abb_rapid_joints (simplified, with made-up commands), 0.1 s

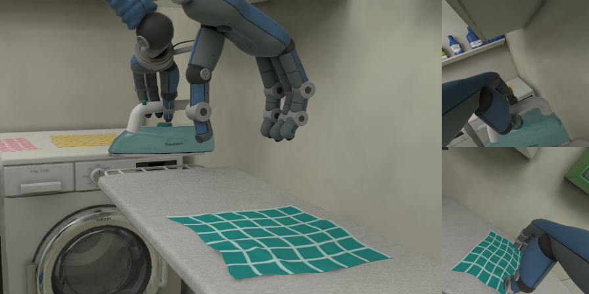R joints 149 -5 2 109 7 -2 -1, 719 -217 1080, 0 0 -100, 100 0 0, 92, tips 27 16 198, 37 133 200, 7 134 199, -22 134 194. L joints 125 -8 5 82 108 63 -34, 812 391 1034, 25 31 -92, -7 -94 -34, 6, tips 26 -59 196, 37 -92 199, 8 -89 197, -21 -92 192. Torso joints 301. Camera 348 -928 1189, 42 89 -18, 90 -43 3
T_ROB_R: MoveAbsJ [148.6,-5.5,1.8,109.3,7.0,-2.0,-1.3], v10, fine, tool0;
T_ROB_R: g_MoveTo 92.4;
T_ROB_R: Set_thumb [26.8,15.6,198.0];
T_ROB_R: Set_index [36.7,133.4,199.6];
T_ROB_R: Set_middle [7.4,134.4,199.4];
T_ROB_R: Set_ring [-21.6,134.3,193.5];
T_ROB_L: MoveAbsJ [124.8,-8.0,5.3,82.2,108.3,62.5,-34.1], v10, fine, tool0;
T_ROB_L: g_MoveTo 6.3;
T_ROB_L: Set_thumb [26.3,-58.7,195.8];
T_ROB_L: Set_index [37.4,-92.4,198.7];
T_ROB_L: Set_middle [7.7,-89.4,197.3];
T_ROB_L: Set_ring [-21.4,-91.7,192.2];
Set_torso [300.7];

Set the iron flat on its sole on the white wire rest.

T_ROB_R: MoveAbsJ [148.6,-5.3,1.8,109.3,7.0,-2.1,-1.4], v10, fine, tool0;
T_ROB_R: g_MoveTo 84.8;
T_ROB_R: Set_thumb [26.8,19.8,198.0];
T_ROB_R: Set_index [36.6,129.0,199.6];
T_ROB_R: Set_middle [7.4,129.6,199.5];
T_ROB_R: Set_ring [-21.6,129.9,193.5];
T_ROB_L: MoveAbsJ [122.6,-7.0,4.5,80.0,109.0,63.7,-33.5], v150, fine, tool0;
T_ROB_L: g_MoveTo 0.0;
T_ROB_L: Set_thumb [30.2,-84.4,186.6];
T_ROB_L: Set_index [36.0,-74.6,191.6];
T_ROB_L: Set_middle [7.3,-85.2,194.8];
T_ROB_L: Set_ring [-21.6,-89.8,191.4];
